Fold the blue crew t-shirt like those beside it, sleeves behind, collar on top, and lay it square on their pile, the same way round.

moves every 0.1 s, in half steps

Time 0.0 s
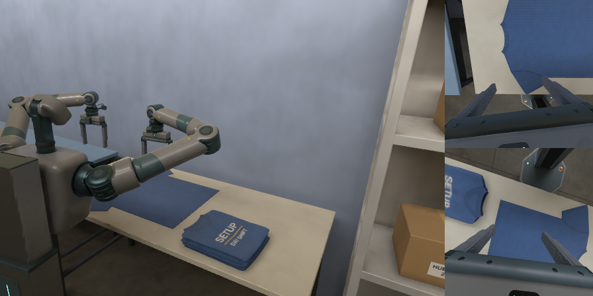C519 R424647594500600500405500532128e488593540 L325643648500600500595500468128e243589628

R499498499 L499498499
R501502496500502500500 L498504493500498500500
R505510491500506500495 L497510486500494500495
R510518487500512500500 L497520477500490500500
R512526484500518500496 L498528470500486500496
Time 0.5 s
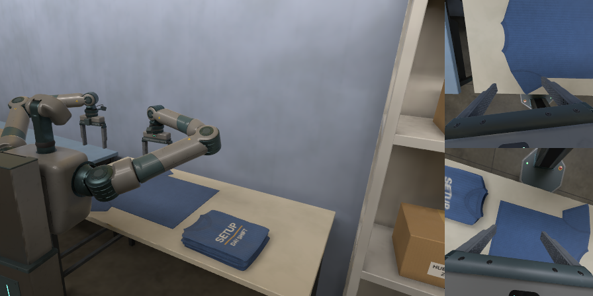C519 R425647594500600500406500533123e489594539 L325644647500600500595500470123e242589628

R516532483500522500500 L498534465500482500500
R521536481500524500495 L497540459500480500496
R522542477500526500500 L496544455500478500500
R523546475500530500495 L496548452500476500495
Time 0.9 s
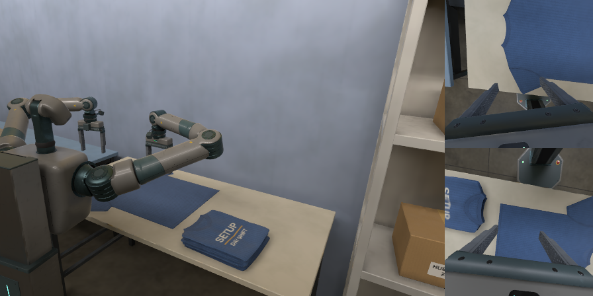C519 R428653591500600500410500544114e492597536 L324650641500600500598500479115e241591628

R525550474500534500500 L494552448500472500500e489512500
R525552474500536500493 L494556448499470499494e492512500
R526556472500538500500 L494560445499468499500
R526560472500540500494 L494564445499466499493
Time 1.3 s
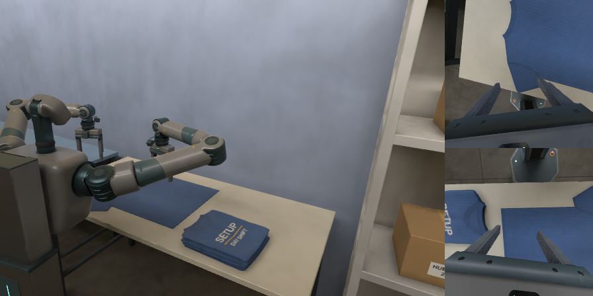C519 R432661587500600500420500560102e495602530 L324659634500600500600500495104e239593628

R529562472500542500500e519530460 L494566442500464500500
R529564472500544500493 L494568442500464500493
R528564474501546499500 L496570444500462500500
R526566472501548499492 L494570445500462500494
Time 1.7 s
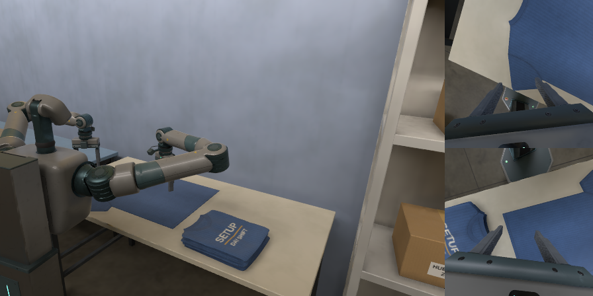C519 R437673583500600500439500579089e498608524 L323671624500600500599500517090e239596629

R525566474501550499500 L494570448499460499500e509524511
R523566475500550500493 L494570451499460499493
R522566477500550500500 L496570452499458499500
R521564478500550500493 L496570455500458500493
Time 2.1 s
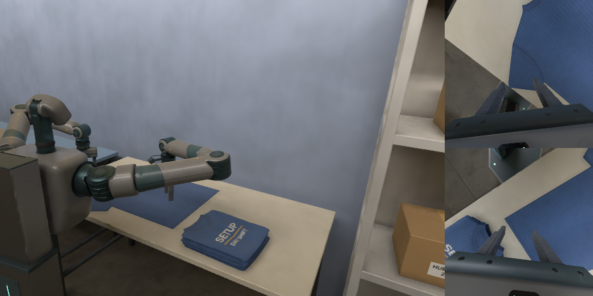C519 R441682580500600500460500592074e500614518 L323681617500600500593500536077e241600631

R519564480500550500500 L495568459500458500500
R518562481500550500493 L495566462500458500494
R516560483500548500500e505524483 L496562466500460500500e519532515
R514558485500548500494 L496560469500460500493
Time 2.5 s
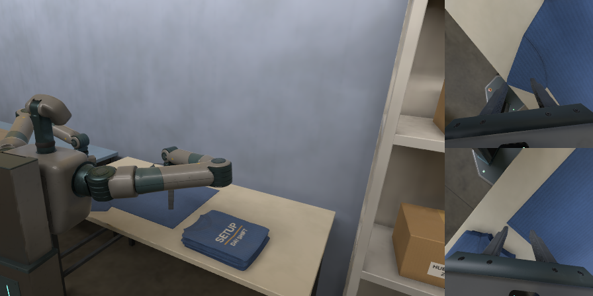C519 R445694576500600500490500600060e501619514 L322694610499600500581500559064e244606634

R511556488501546499500 L498556473500462500500
R511554488501546499495 L495554476500462500495
R507550490501542499500 L497552480501464499500
R507546490500540500495 L497550483501466499496
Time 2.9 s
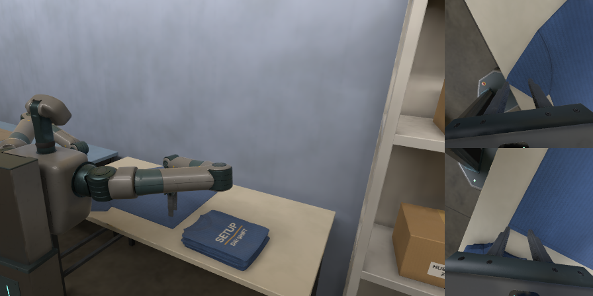C519 R447703575500600500516500599049e502622512 L322703606499600500566500575052e247612636

R504542493500538500500 L497546486500468497500
R503538494500536500496 L498540490499470499496
R501536496500534500500 L497536492500472500500
R500532497500530500500 L498532493500476500500
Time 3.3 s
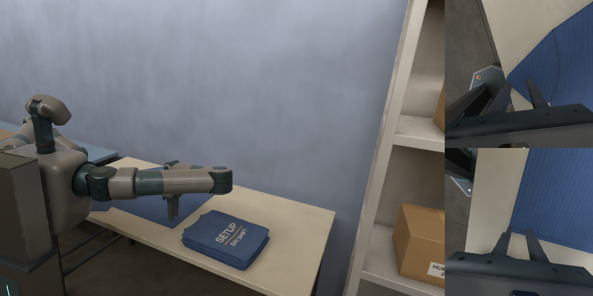C519 R447710574500600500535500594040e502626511 L322710604500600500552500585044e248618637

R500528497500524500500 L500530494500482500500e506520505
R500524497 L498526496
R500520497 L497522497
R500518497 L497518497
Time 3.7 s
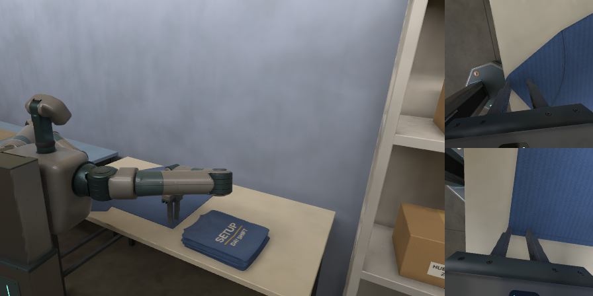C519 R448715574500600499545501589040e502627512 L322715604500600499545501589044e249621638

R499512499 L499512499
hold
hold
L499500499
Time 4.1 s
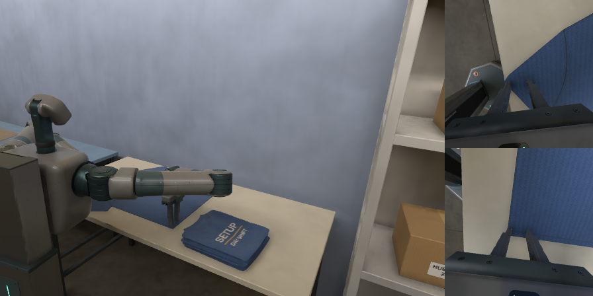C519 R448716574500600499545501589040e502628512 L322716604500600500545500589044e249623638

hold
hold
hold
hold
R497496497 L497498497
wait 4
R499500499
R499502499 L499502499
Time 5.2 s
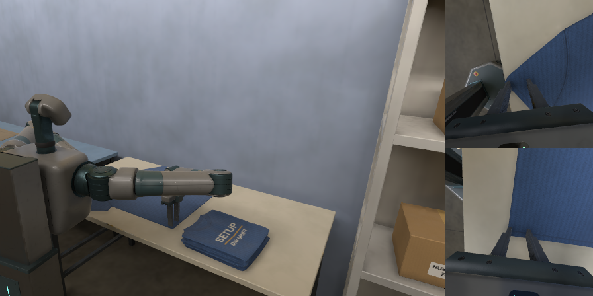C519 R448716573500600499545501589040e502628512 L321716604500600500545500589044e249623638

R499504499 L499504499
R499504499 L499506499
R499504499 L499506499
R499504499 L499506499
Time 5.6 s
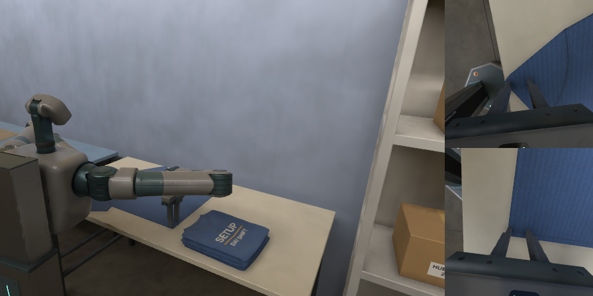C519 R448717573500600499545501589040e502629512 L321717604500600500545501589044e249624638

R499506499 L499506499
L499506499
R499506499
R499504499 L499504499
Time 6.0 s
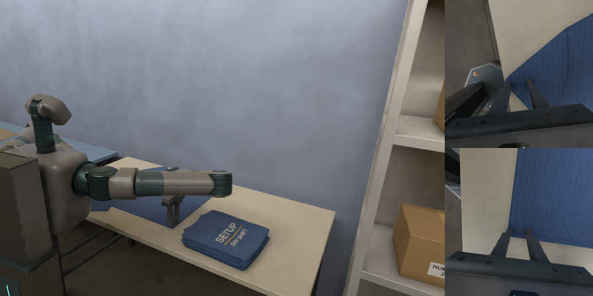C519 R448718573500600499545501589040e502629512 L322718604500600500545500589044e249624638

R499504499 L499504499
R499504499 L499506499
R499504499
hold
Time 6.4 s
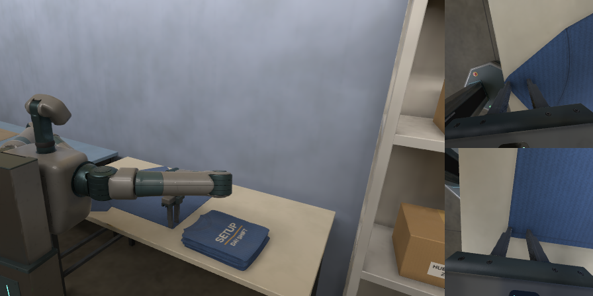C519 R448719573500600500545500589040e502629512 L322719604500600500545500589044e249625638

hold
R497504500500500500494 L497502500500500500494
R499504501 L499502501
R500502503500500500490 L502504504500500500493
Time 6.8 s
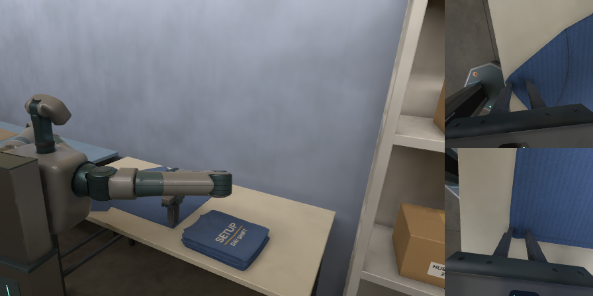C519 R448719574500600500545500589029e502629512 L322719604500600500545500589031e249625638

R502502504 L502504507
R503502506500500500494 L503502508500500500494
R503502508 L503502508
R503502508500500500495 L503502508500500500494
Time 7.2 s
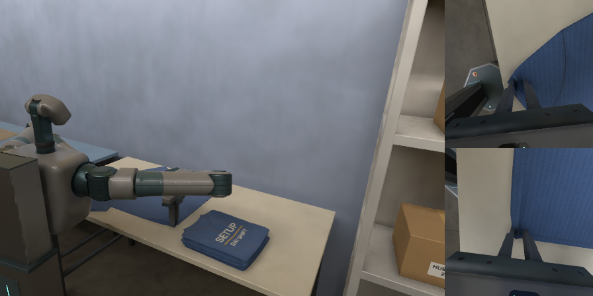C519 R448719575500600500545500589018e502629513 L322719605500600500545500589019e249625638

R503504508 L503504508
R503504508500500500494 L503504508501500499493
R504502507 L503502508
R503502506500500500496 L503502508501500499496
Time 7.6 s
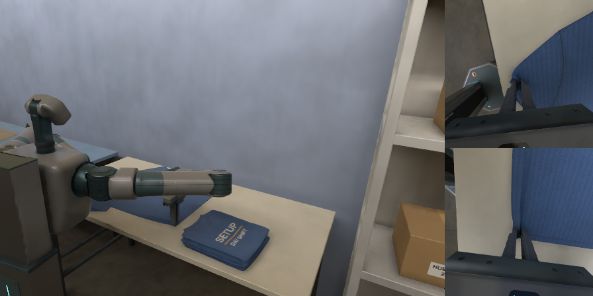C519 R449719576500600500545500589007e502629514 L323719606500600500545500589008e249625638

R504502507 L505504510
R504502507 L506504508500500500495
R503504506 L504504507
R502504504
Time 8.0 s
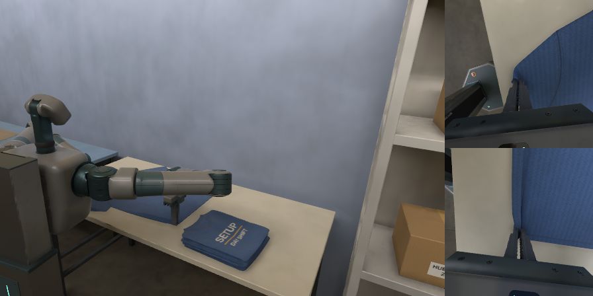C519 R449719577500600500545500589007e502629514 L323719608500600500545500589004e249624638

L500502503
hold
R500502500
L500504500
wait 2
R500498500 L500490500
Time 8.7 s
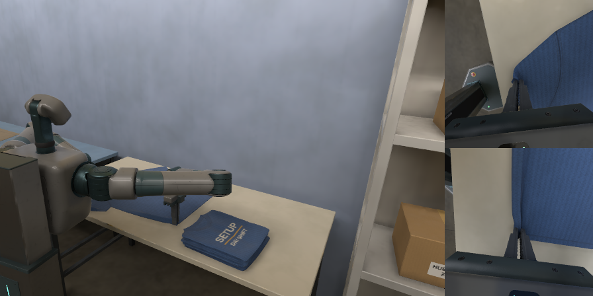C519 R449719577500600500545500589007e502629514 L324719608500600500545500589004e249624638

R500492500 L501478501503498500500
R500486500 L502462504
R500480500501502501495 L502450504
R500476500 L503440508500500500500
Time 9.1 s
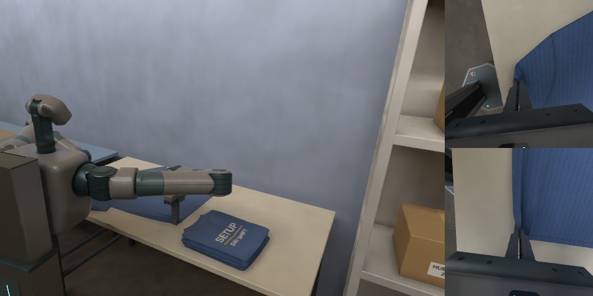C519 R450717578500600500545500589004e502629514 L324713609500600501545499589004e249621638

R500474503 L506436511
R502472507 L510430521e498446493
R505472510497500500500 L513428527
R505470513496500502500 L518424536496500502500
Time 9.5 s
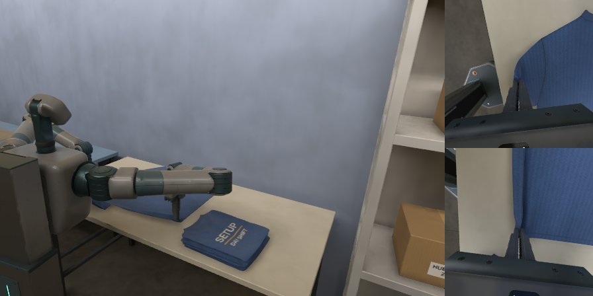C519 R450713579500600500546500589004e502627513 L326702612500600500545500589004e248613637

R506470514492500503500 L522422543492500506500
R506470517489500506500 L527424553487500507500
R509472520485500508500 L531426563485500508500
R511472524485500508500 L537432571485500508500
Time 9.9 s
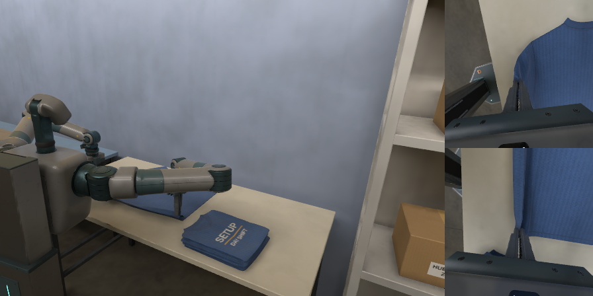C519 R451709581497600495546506589004e501625516 L330692620497600495544506589004e250606636

R512474525485500508500 L539438578486500506500e544474506
R513478527485500508500 L542446584486500506500
R513482527485500508500 L543454588487500507500
R514484529485500508500 L545466589487500507500
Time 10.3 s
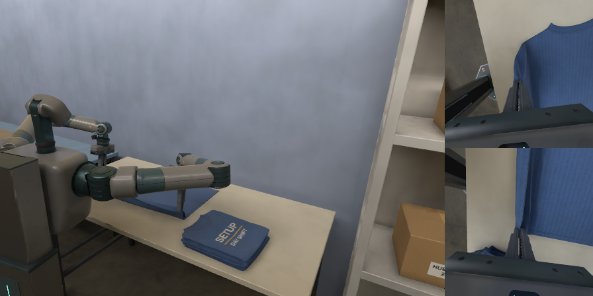C519 R454705586492599485545517588004e500624522 L337682635492599485544517588004e257603638

R514486529486500506500 L545476589487500507500
R514490529486500506500 L543486585487500507500
R512494525486498506500 L542492581487500507500
R511496524489500506500 L539498575489500506500
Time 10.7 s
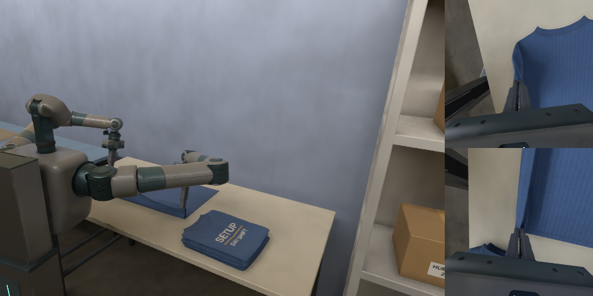C519 R456704591489597478544525586004e498624529 L344679647489597478543525587004e269605640

R510498521489500506500e487496540 L534504568490502505500e582516509
R509498520490500505500 L530508561493502504500
R508500515492500503500 L526510554493500504500
R505500513492500503500 L521512548494500503500
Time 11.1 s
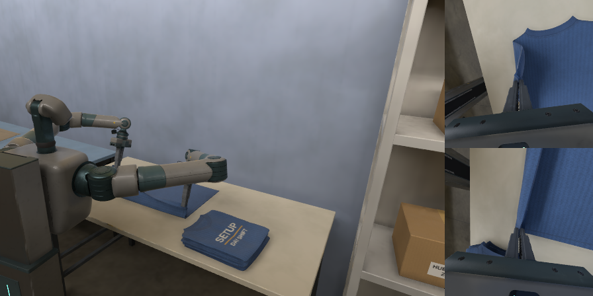C519 R458704594486595472543531585004e497623534 L349680658486595472543531585004e281607641

R505502510 L517512538494500503500
R502500507496500502500 L511508524
hold
hold
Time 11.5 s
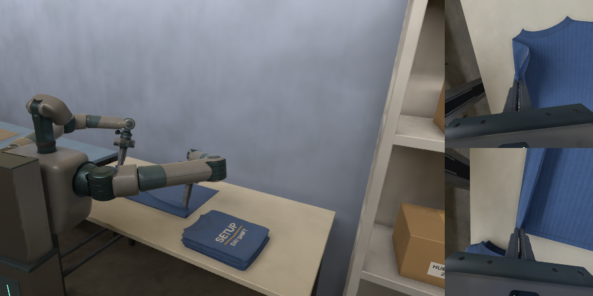C519 R459704596485594470543534584004e496624536 L352682663484594470542534584004e288610642

hold
hold
hold
R499498499499500501500
hold
